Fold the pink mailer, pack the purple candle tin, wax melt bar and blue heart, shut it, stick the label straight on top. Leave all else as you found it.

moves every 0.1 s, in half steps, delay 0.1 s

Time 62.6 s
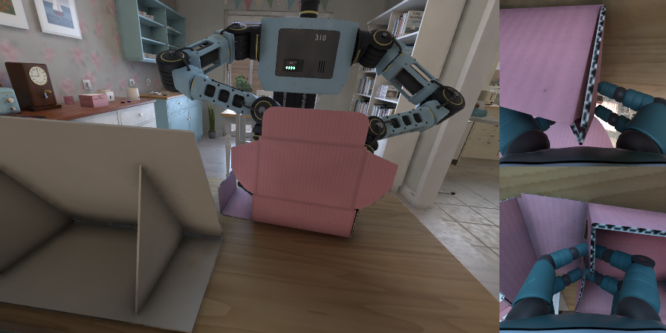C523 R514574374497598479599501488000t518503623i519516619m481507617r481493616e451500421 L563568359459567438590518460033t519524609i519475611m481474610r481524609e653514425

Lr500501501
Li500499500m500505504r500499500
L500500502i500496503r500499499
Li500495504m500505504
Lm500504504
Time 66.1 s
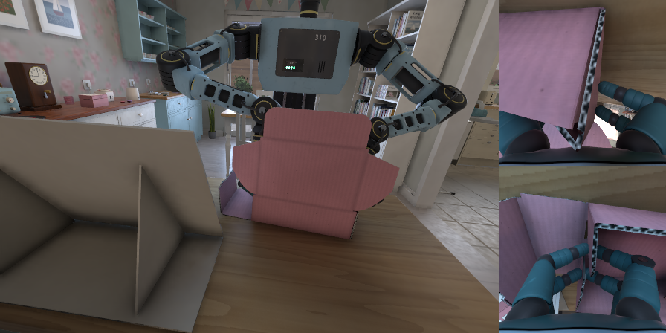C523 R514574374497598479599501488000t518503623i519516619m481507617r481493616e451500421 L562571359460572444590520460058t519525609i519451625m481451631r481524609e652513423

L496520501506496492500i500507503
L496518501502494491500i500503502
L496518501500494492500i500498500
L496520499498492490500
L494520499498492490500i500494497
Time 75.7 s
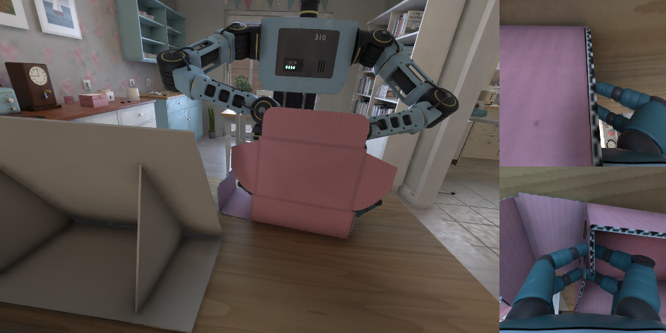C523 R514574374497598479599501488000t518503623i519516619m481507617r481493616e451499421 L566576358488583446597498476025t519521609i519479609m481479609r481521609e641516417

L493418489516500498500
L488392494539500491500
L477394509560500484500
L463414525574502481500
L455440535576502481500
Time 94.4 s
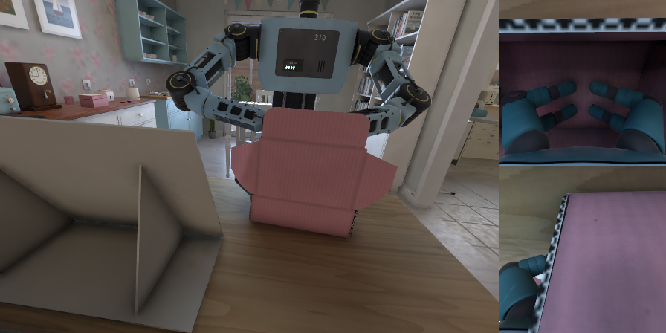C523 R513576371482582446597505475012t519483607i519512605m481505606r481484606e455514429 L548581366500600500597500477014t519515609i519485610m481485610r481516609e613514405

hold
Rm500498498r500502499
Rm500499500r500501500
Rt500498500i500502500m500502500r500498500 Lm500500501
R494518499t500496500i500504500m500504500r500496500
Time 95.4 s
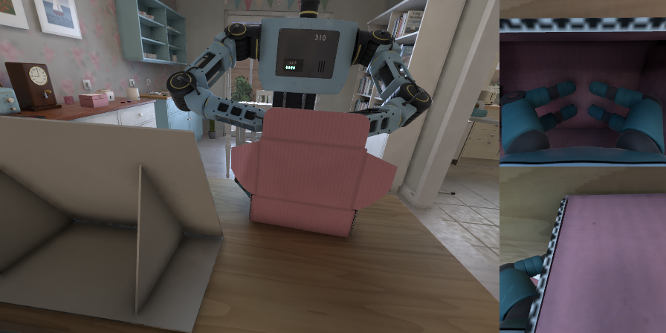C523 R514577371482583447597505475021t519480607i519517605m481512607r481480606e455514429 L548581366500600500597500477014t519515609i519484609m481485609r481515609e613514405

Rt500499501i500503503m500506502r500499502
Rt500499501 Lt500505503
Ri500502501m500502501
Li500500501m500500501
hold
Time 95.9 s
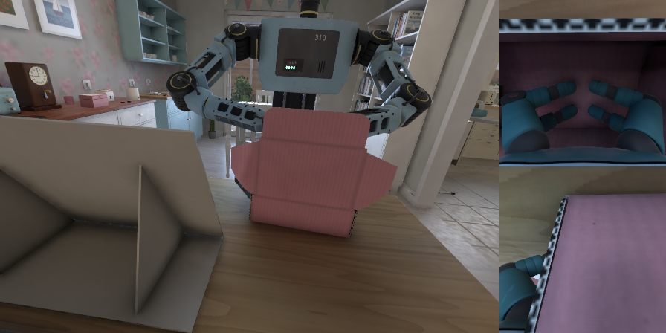C523 R513577371482583447597505475026t519479609i519521609m481521609r481479609e455514429 L549581366500600500597500477013t521514608i519485609m481485609r481515609e613514405

Lt498506504
hold
Lm500499500r500502501
Li500500501
hold
Lr500502502
hold
R494510499
R496496499493494495500 Lm500500501
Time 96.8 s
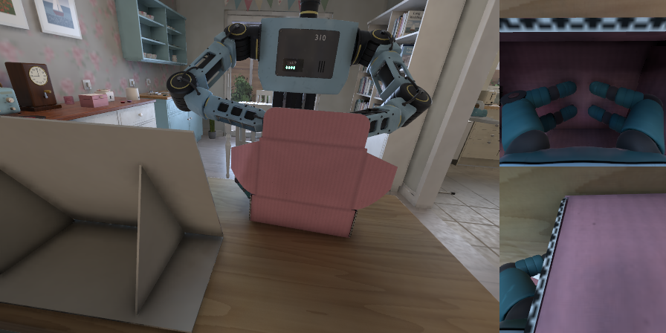C523 R513577371482582447597505475026t519479609i519521609m481521609r481479609e455514429 L549581366500600500597500477014t519515609i519485609m481485609r481515609e613514405

R495484497492492494500 L505506503t500505504
R495470495494492491500 L504478501
R494456493500494492500 L504440501i500500501
R496442493506496492500 L504392501t499505504
R501430494515498493500 L515358501498504500500t499499499i500500499r500499499
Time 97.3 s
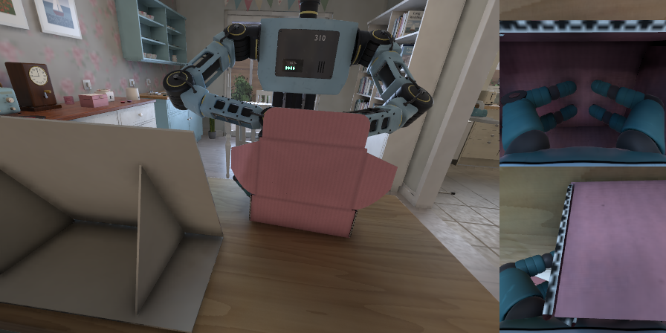C523 R513573370485582445597502477026t519479609i519521609m481521609r481479609e452513430 L549579366500600501597500477017t519519612i519485610m481485609r481516610e614513405

R501422496525498492500 L537346500500514500500t499497498
R504422499537498490500e496458472 L567354497500528500500t499496497
R509430502545498490500e505460466 L603378495502546500500t500497498
R512444508551500489500 L634404492502560500500
R515456513551500489500 L654426492502570498500
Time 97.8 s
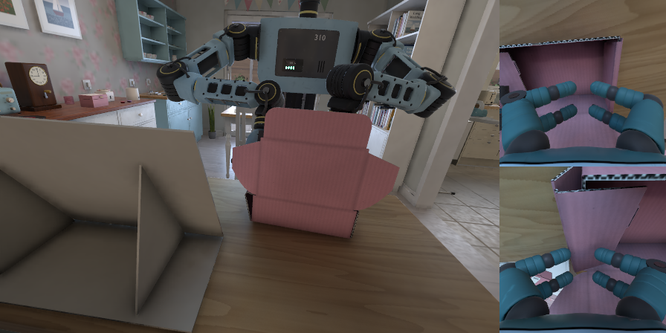C523 R513559369491592462598500478027t519479609i519521609m481521609r481479609e450505425 L559551365499600499593500463014t518516610i519485609m481485610r481516609e629503402

R516464515551500489500 L664440492502574498500
R514470515545500490500 L663446494502574498500
R511474514539500491500 L651454495502570498500
R509480512531500493500 L626460496502558498500
R506484509525500494500 L596470497502546498500
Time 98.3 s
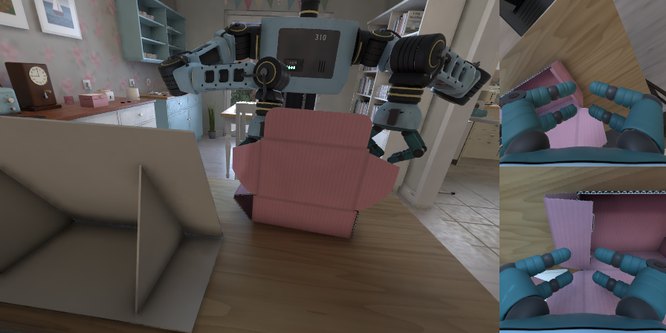C523 R515553372498600491598500478027t519479609i519521609m481521609r481479609e454502420 L588540364499600500567500425014t519515609i519485609m481485610r481516609e651495410

L559480499
R501496504
hold
L503498503500502500500
hold
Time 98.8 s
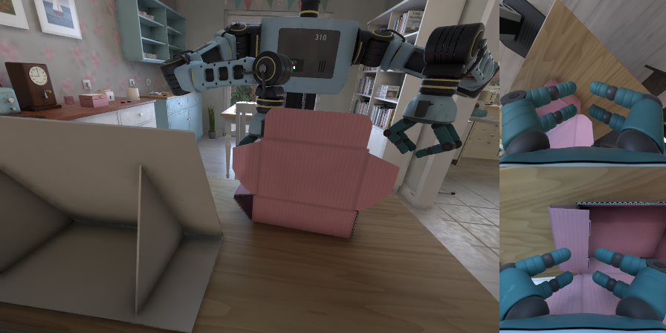C523 R516551373500600500598500478027t519479609i519521609m481521609r481479609e455502419 L598537363500600500554500416014t519515609i519485609m481485610r481516609e655493413

L500500502
L500500502
Le499492496
hold
R497500503
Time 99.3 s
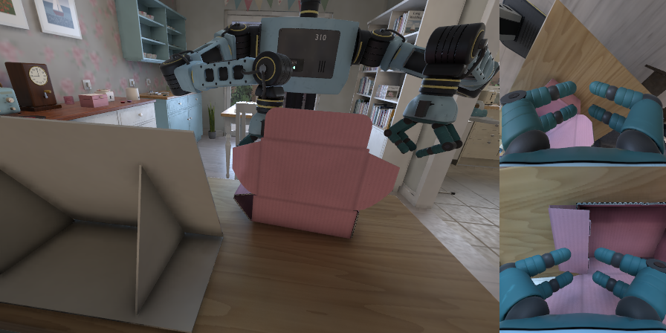C523 R516551373500600500598500478027t519479609i519521609m481521609r481479609e455502419 L598537363500600500554500416014t519515609i519485609m481485610r481516609e655492413

hold
hold
hold
R497496503 L468508503500484500500
R493494504 L433518505500468500500
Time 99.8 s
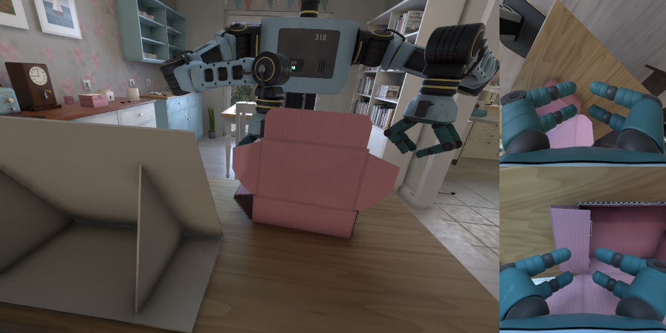C523 R516551373500600500598500478027t519479609i519521609m481521609r481479609e455502420 L598537363500600500554500416014t519515609i519485609m481485610r481516609e655492413

R489492505 L389532509500450500500
R487490505 L359542509500436500500
R487490505 L339548512500428500500
R487488505 L329552514498422500500
R489488505 L331562516498424500500
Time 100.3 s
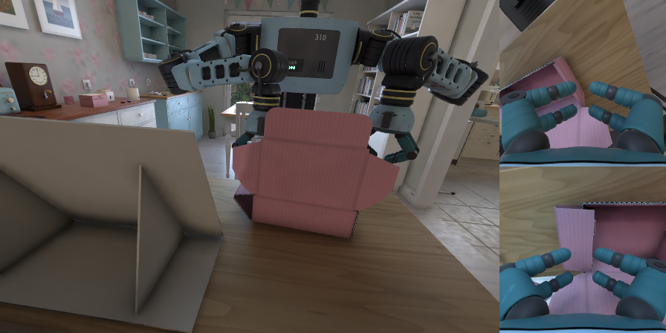C523 R514550374500600500598500478027t519479609i519521609m481521609r481479609e454501420 L576544364500600501580500440014t519515609i519485609m481485610r481516609e642498405

R489488505 L343578513498428500500
R489488505 L376608512498444500500
R489488505 L414634509498462500500
R489490505 L453644509
R491490504 L479634507497490503500
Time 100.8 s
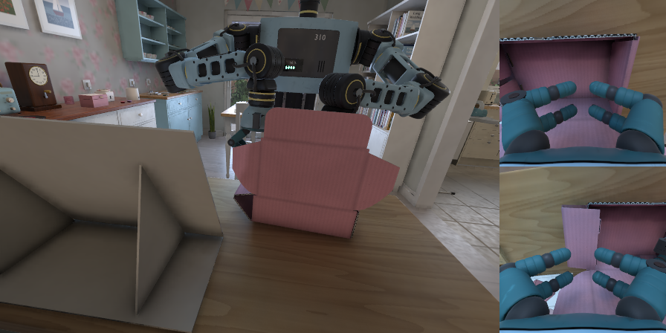C523 R511548374500600500598500478027t519479609i519521609m481521609r481479609e452500421 L550562365501600502597499475014t519515609i519485609m481485610r481516609e618507402

R493490504 L493608506
R493490504 L501580504
R493492504 L502558502
R493492504500502500500 L502544502
R495494503 L502528502
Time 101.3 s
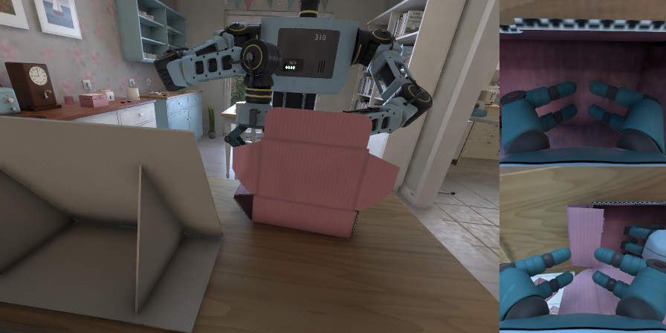C523 R510546374500600500598500478027t519479609i519521609m481521609r481479609e450500422 L549581366500600501598500478014t519515609i519485609m481485610r481516609e613513405

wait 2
Li500500501r500500501
R500500500 Lm500499501
hold
R504500499500500498500t500495501i500505501m500505501r500495501 Lt500500502i500500502r500500502
R517504494496500493500t500495502i500505502m500506502r500495502 Lm500499502
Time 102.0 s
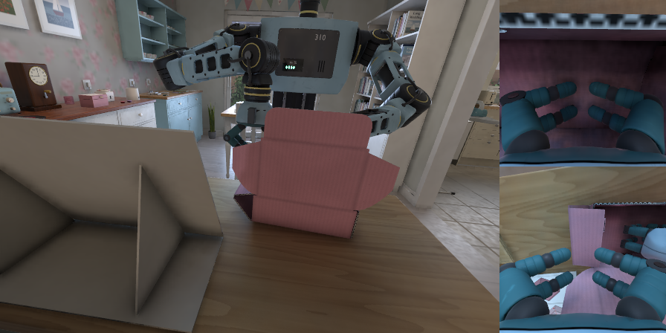C523 R509546375500600500597500478027t519479609i519521609m481521609r481479609e450499422 L548581366500600500598500478013t519515608i519485608m481485608r481515608e613514406

R524506488494498481500 Lt500501502
R486506491484498458500
R434504497475496434500m500501500 Lt500501502i500500502m500499502r500500502
R389524509467494419500 Lt500501503
R371546517463494416500
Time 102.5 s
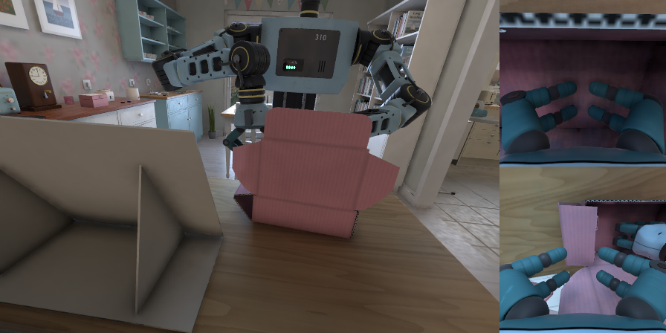C523 R507547374522597493595477480036t519474611i519526611m481527611r481474611e439500436 L548581366499600500598500478013t519514608i519485608m481485608r481515608e613514406

R383562518463496428500 Li500499502m500499502r500500502
R405564513467498444500 Lt499502503i500499502r500500502
R438546506476500466500 Lm500498502
R464528502 Lr500501502
R484512500494502493500 Lt500502503i500499502
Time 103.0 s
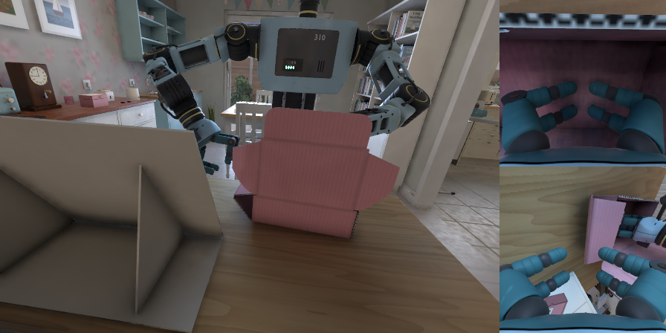C523 R490556376558578478579439491036t519474611i519526611m481526611r481474611e429495456 L548581366500600500598500478013t518515609i519485609m481485609r481515609e613514406

hold
hold
R502500500500500500500 Lm500498502
Li500498502r500501502
R506502501 Lt501503503
R520518498500500498500 Lt501503504i500498503
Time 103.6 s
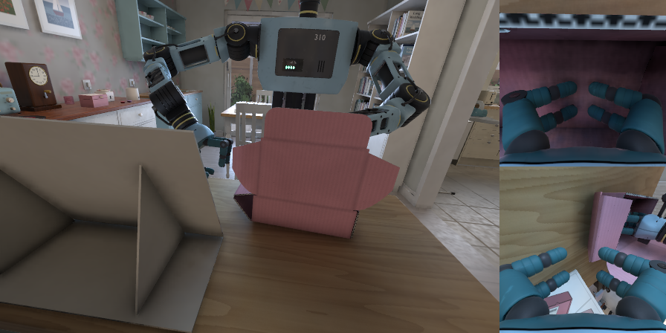C523 R488558376560576475577436492036t519474611i519526611m481526611r481474611e428494458 L548581366500600500598500478012t518514609i519485609m481485609r481515609e612514406

R538534494499500496500
R557544489499500494500e519538475
R569544487 Lm500497502r500502502
R572534484499500496500 Lt499504503i500497502
R570522484
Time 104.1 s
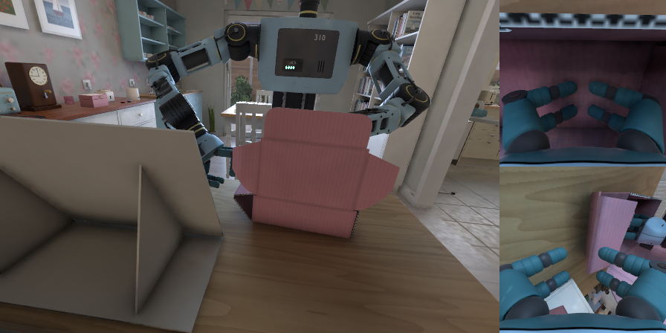C523 R498565374563574475575434492036t519474611i519526611m481526611r481474611e432501453 L548581366500600500598500478012t519515609i519486609m481485609r481515609e612514406

R564514485 Lt500504503
R559508487496500501500
R547500491489500507500
R540490495479502515500 Lt500504504i500496503
R536482496472504523500
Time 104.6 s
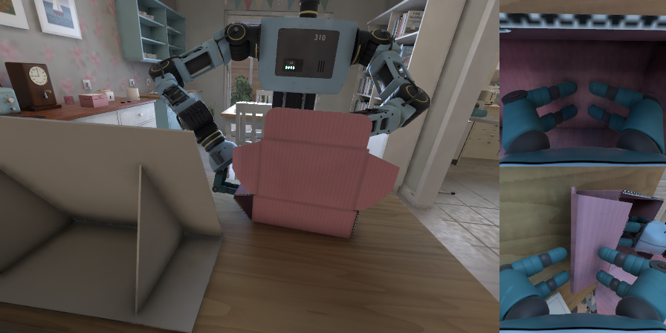C523 R508566372561574472576435495037t519474611i519526611m481526611r481474611e435505449 L548581366500600500598500478012t519515609i519486609m481485609r481515609e612514406

R540478497469506527500
R542478495470506529500
R541482493474510530500 Lm500496502
R538494487481526535500
R531506483485540540500 Lt500505504i500495503
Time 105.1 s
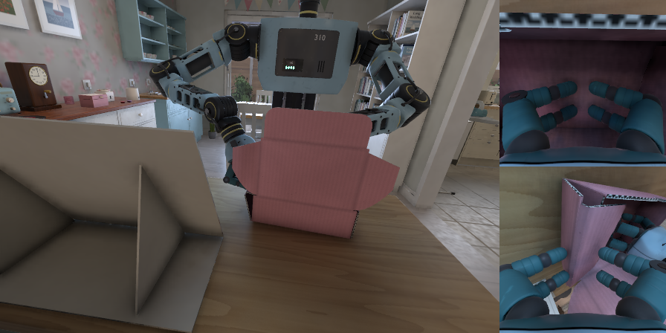C523 R515563371544578456587451501037t519474611i519526611m481526611r481473611e437508448 L548581366500600500598500478013t519515609i519486609m481485609r481515609e612514406

R522520487481536541500
R513534495477520542500
R507548505476508538500 Lm500498502
R504556509481502533500
R504554507488504527500t500500499 Li500497502
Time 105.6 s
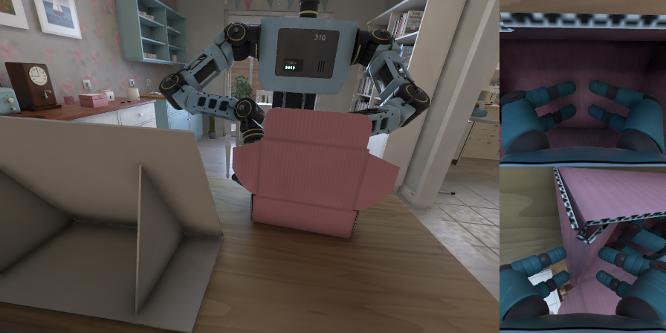C523 R517568369519579442596472493037t519473611i519526611m481526611r481474611e444516445 L548581366500600500598500478014t520515609i519484609m481484609r481515609e612514406

R501546504495508524500 Lt498506505m500499502
R502536500501510520500
R502530500504512518500
R502526500503510514500 Lm500499502
R500522500 Li500498502
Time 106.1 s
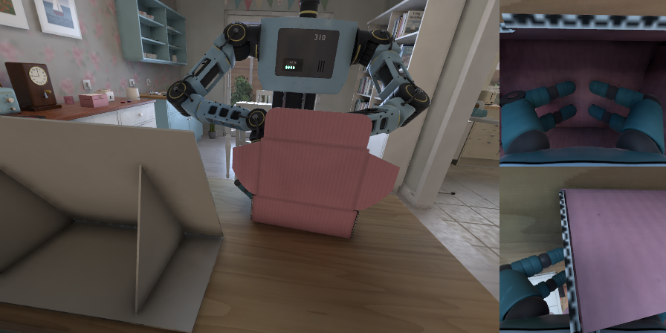C523 R517575370504580441598486488036t519474610i519526611m481526611r481474611e451522443 L548581366500600500598500478015t520515609i519484609m481484610r481516610e612514406

Rt500499501
Lm500499502
hold
Lm500500501r500500501
R500512498t500503498i500497498m500497498r500503498 Li500499501
R498500498
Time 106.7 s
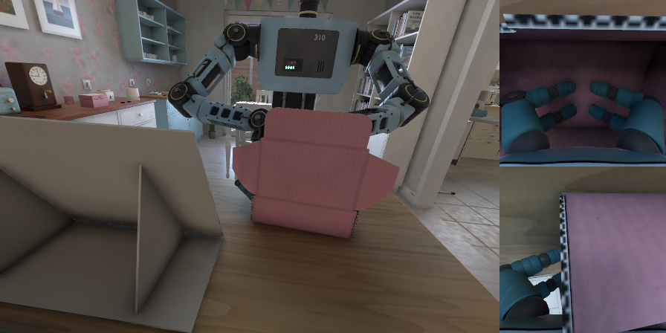C523 R517576370503582442598487487037t519473611i519526611m481526611r481474611e452522443 L548581366500600500598500478015t519516610i519484609m481484610r481516610e612514406

R496488499t500503499i500497499m500496499r500503499
R494486499495504505500t500504500i500496500m500495500r500504500 Lt500504504
R492490500496506509500t500505500i500498500m500495500r500505500
R492496502498506511500t500503500i500501500m500495500r500505500 Lr500499501
R492498502500506510500t500499499m500495500r500500499
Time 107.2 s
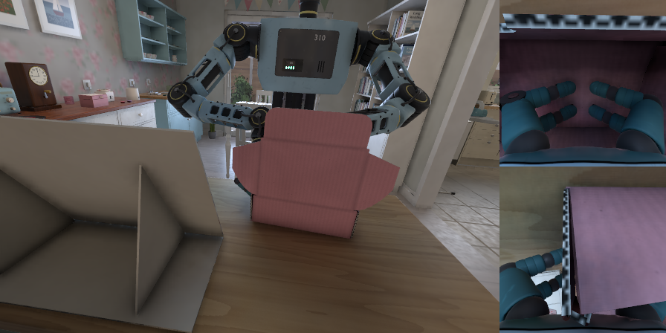C523 R515574370499581441598490485028t519480610i519523610m481519609r481479610e452522443 L548581366500600500598500478015t518516610i519484609m481485610r481516610e612514406

R492500502500508510500m500495500 Li500500501
R492500502502508510500m500495500 Lt500504503
R492500502503508512500i500501500m500495500 Lr500500501
R492500502503508512500t500501499i500498499m500498498r500502499 Lm500501500r500500501
R492500502503508512500t500504498i500494497m500495496r500506497 Lt500503503r500500501
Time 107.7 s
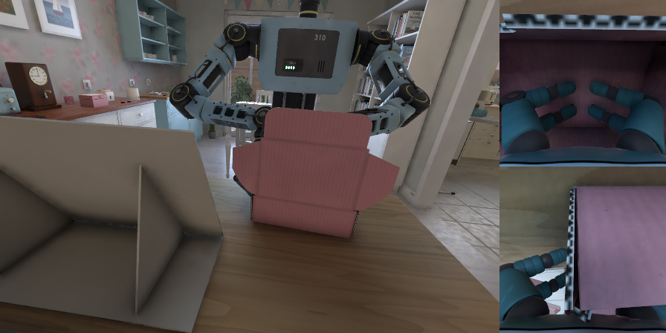C523 R514574371491581442598497480031t519478609i519525610m481515610r481479609e454523442 L548581366500600500598500478015t518516609i519484609m481485609r481515609e612514406

R492500502502508510500t500506497i500491495m500492494r500509495 Lr500501500
Ri500492496m500492494r500508496 Lr500501500
R496500501t500505498i500494497m500491494r500507497
Rt500505498m500492495r500505499 Li500501501
Rt500505499i500497499m500492496r500504500
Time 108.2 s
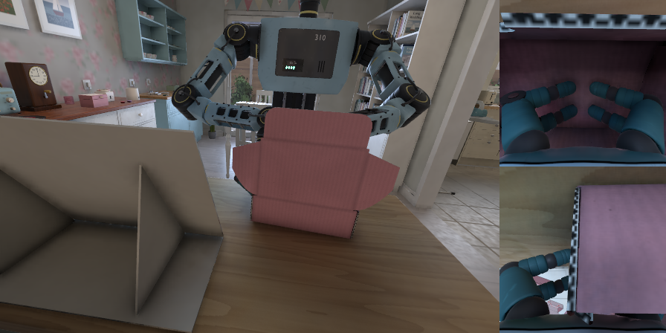C523 R513574371485581443597501477015t519484607i519515605m481511607r481488604e455524441 L548581366500600500598500478015t518515609i519484609m481485609r481515609e612514406

Rt500504499i500497500m500491496r500503500
Rr500503500 Lm500499501r500500501
Rm500491495
R498502500
R498510500500502502500
R498520500
R498528500501504504500 Lr500501501
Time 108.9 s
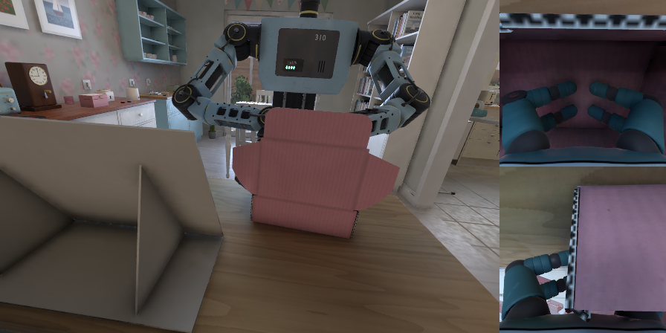C523 R513574371485581443597502476008t519488606i519512605m481510608r481490605e456524440 L548581366500600500598500478013t518515609i519485609m481485609r481515609e612514406

R498534500
R496532501503502503500
Lt501503505i500499501
R496526501
R496524501498502502500
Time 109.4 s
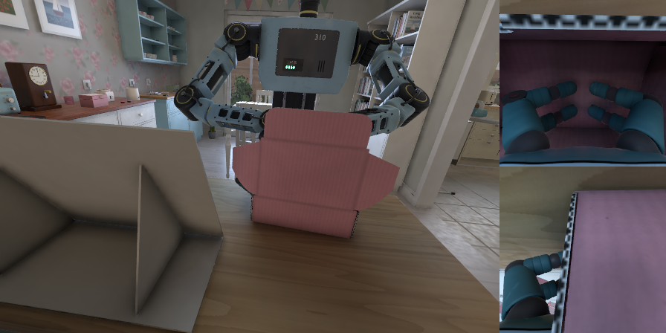C523 R513575371483582445597504476008t519488606i519512605m481509607r481489605e457524440 L548581366500600500598500478013t517514609i519485609m481485609r481515609e612514406

L502518502
Lt502506505r500501500
Rm500494497r500503499
Rm500498499r500501500
Rt500499500i500501500m500501500r500499500 Lt500506505
Rt500497500i500503500m500503500r500497500
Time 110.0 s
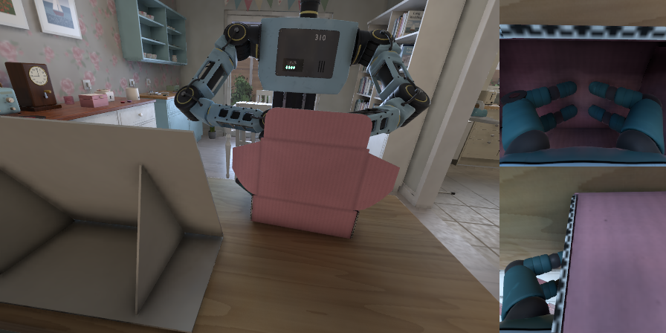C523 R513576371483582446597504475009t519488606i519512605m481510607r481488606e457524440 L548581366500600500598500478013t519514609i519485609m481485609r481515609e612514406

Rt500495500i500506500m500505500r500495500
Rt500493502i500506502m500510501r500492502
Ri500505503m500510501 Lm500499500
Rm500506501r500496502 Lt498507505
R497516497t500498501i500502502m500502501
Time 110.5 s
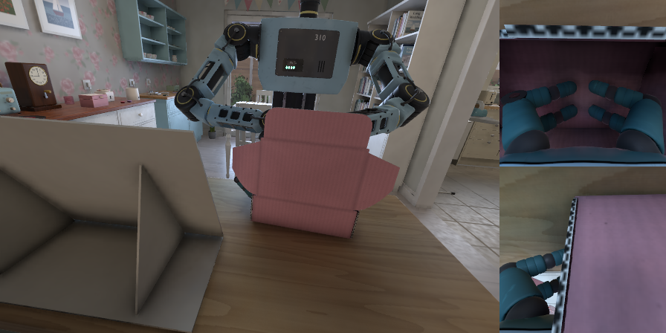C523 R513576371483583447597504475023t519480608i519519607m481521608r481480608e458525440 L548581366500600501598500478013t520514609i519485609m481485609r481516609e612514405

R497506497490498500500t500499501i500502502r500499501 Lr500499500
R497492497489496496500r500499501 L504512501t499507506
R497478495493496495500 L504486501m500499501
R496464493497496497500 L504452501r500500501e520482489
R498446492503496495500 L508406500498502500500
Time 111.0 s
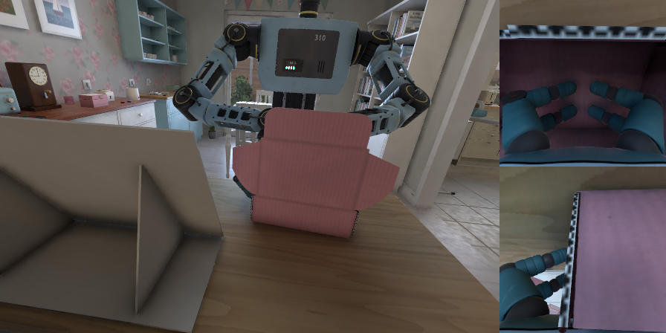C523 R512574370485583445597502476026t519479609i519521609m481521609r481479609e456524440 L548580366500600501598500478018t519519613i519485610m481484609r481515609e613514405

R501434494511496493500e487474478 L513368501498504500500t500500499i500500499
R501424496521498493500e494470466 L533350501500514500500t500495496m500501500
R503420497533500491500 L557350499502526500500t500495496
R506428501543500490500 L595370495502544500500t500496497
R512438506551500489500 L627396492502558500500
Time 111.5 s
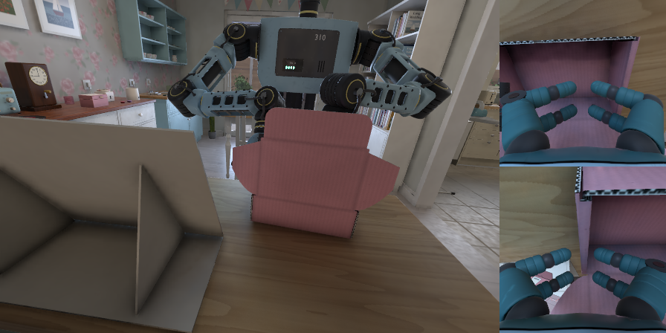C523 R512562369489589455597500477026t519479609i519521609m481521609r481479609e454520436 L553557366500600499596500471015t519516610i519485609m481485609r481515609e620507402

R513452511553500488500 L652420490502568500500
R516460515551498489500 L662436492502574498500
R514468517546498487500 L662444492502574498500
R512474516541500489500e521482465 L656450491502572498500
R509480512533500493500e515480468 L634458492502562498500
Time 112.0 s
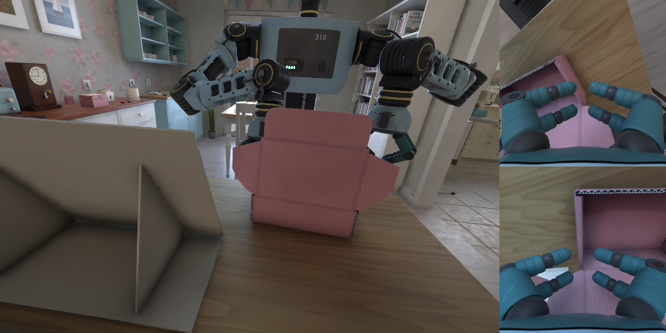C523 R515554372496599485598500478026t519479609i519521609m481521609r481479609e459517428 L581542363499600500574500433014t519515609i519485609m481485609r481515609e642498405

R506484509527500494500e510478471 L607466494502550500500
Re506484480 L571478498502532500500
R501494504510500498500
L517494502500508498500
hold
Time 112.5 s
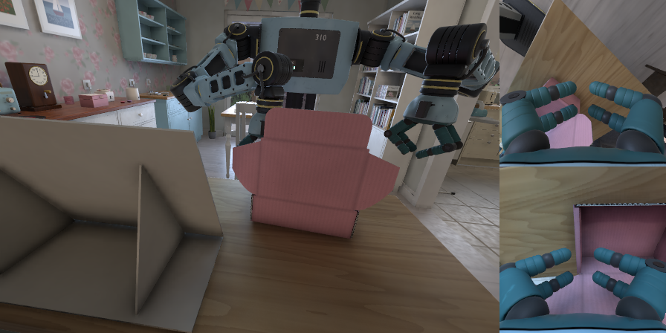C523 R516551373500600500597500478026t519479609i519521609m481521609r481479609e460513424 L598537362499600500554501416014t519515609i519485609m481485609r481515609e655493412

hold
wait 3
L498500502t500502502i500498503m500498502r500502502
Lt500512513i500488514m500488513r500512513
Lt500529521i500469522m500469521r500531521
Lt500540519i500457519m500457519r500543519
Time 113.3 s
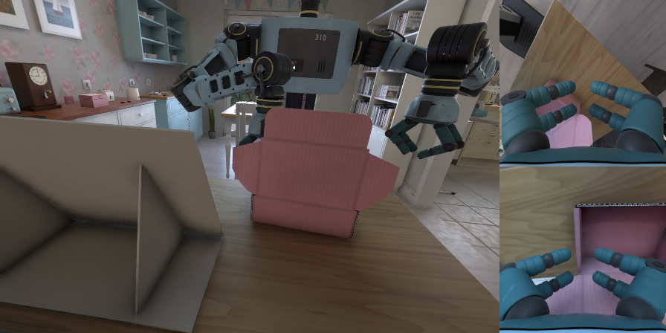C523 R516551373500600500597500478026t519479609i519521609m481521609r481479609e460513424 L598537362500600500553500415021t519519614i519482613m481482613r481518613e655493412

Lt500537508i500462510m500462510r500538510
Li500478502m500478502r500522502
Li500489499m500488499r500511499
Lt500503499r500505499
hold
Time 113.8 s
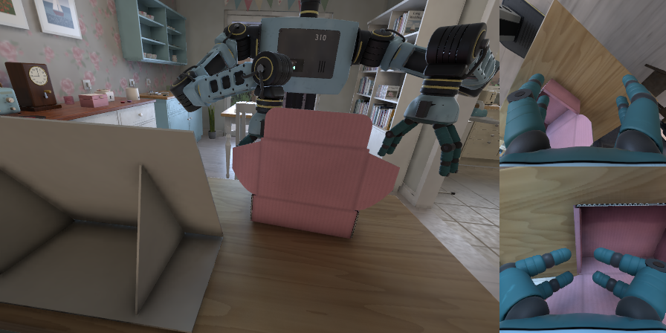C523 R516551373500600500597500478026t519479609i519521609m481521609r481479609e460513424 L598537362500600500553500415111t519565631i519436632m481436631r481564632e655493412

Rt500498503i500502503m500502503r500498503 Lt500501500
Rt500489513i500511513m500511513r500489513
Rt500475520i500528521m500528521r500472521
Rt500462517i500538518m500538518r500462518
Rt500468509i500533510m500533510r500467510
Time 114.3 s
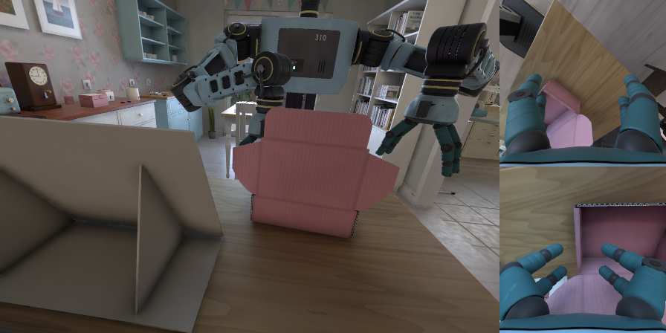C523 R516551373500600500597500478062t519460626i519538626m481538626r481462626e460513424 L598537362500600500553500415111t519566631i519434631m481434631r481566631e655493412

Ri500518503m500518503r500482503
Rt500493500i500510500m500510500r500490500
hold
hold
R469496519500514500500t500512500i500488500m500488500r500511500e468486513 Lt500488500i500512500m500512500r500488500
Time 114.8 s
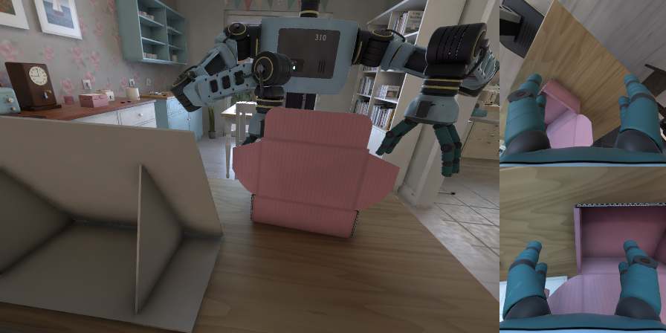C523 R516551373500600500597500478112t519434631i519566631m481566631r481434631e460513424 L598537362500600500553500415111t519566631i519434631m481434631r481566631e655493412

R436492535500530500500m500488500r500512500e431468530
R393488555500548500500t500510499i500490499m500489499r500511499e395454561 Lt500489499i500510499m500511499r500489499
R361488566500558500500t500510499i500491499m500490499r500510499e380448587 Lt500490499i500509499m500510499r500490499
R338490565502560500500t500511500i500490500m500489500r500511500 Lt500488500i500510500m500511500r500489500
R326494556502558500500t500512500i500489500m500488500r500512500 Lt500487500i500511500m500512500r500488500
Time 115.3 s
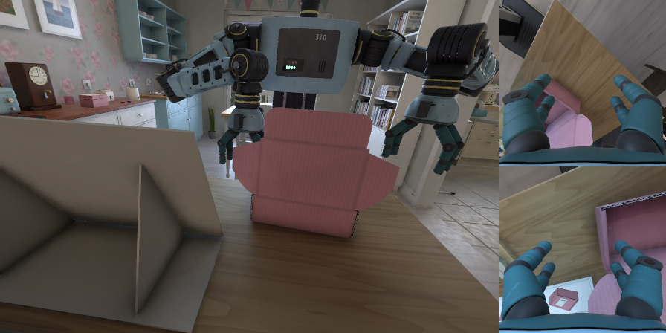C523 R501550380500600499590500456085t519450631i519551631m481551631r481449631e448508431 L598537362500600500553500415084t519549631i519449631m481449631r481551631e655492412

R319500541502550500500t500505500i500490500m500495500r500505500 Lt500487500i500511500m500512500r500488500
R314504528502544500500t500504500i500496500m500495500r500504500 Lt500488500i500511500m500512500r500488500
R312506520500538502500t500501500i500501500m500499500r500501500 Lt500495500i500511500m500512500r500488500
R311506516500536502500t500507500i500493500m500490500r500510500 Lt500495500i500510500m500505500r500495500
R312508514500534502500t500501500i500498500m500498500r500503500 Li500505500m500505500r500495500
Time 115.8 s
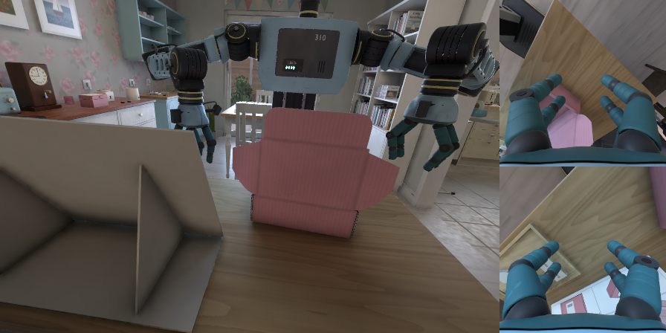C523 R466551387501600500571499430067t519459631i519543632m481542631r481458631e430495452 L598537362500600500553500415052t519533631i519465632m481466631r481534631e655493412

R312508514500534502500t500506499i500489499m500490499r500510499 Lt500499500m500502500r500498500
R312508514500534502500t500497500i500501500m500502500r500498500 Lt500494499i500509498m500511498r500489498
R312506514500534502500t500497500 Lt500499500i500502500m500501500r500499500
R312506514498536502500i500504500 Lm500499500
R312508514498534502500 Lm500497501r500503501
